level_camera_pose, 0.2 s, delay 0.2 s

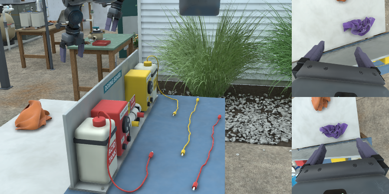R -224 323 2052, -29 95 -15, 26 23 94, 94. L -365 376 1563, -17 97 19, 65 -4 76, 94. Base. Camera 810, -1 35 94, 100 2 0
R444581763471595485526523594094 L409594641483597519565496576094 B500500500

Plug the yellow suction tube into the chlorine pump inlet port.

R446582762471595485523522595094 B500500501
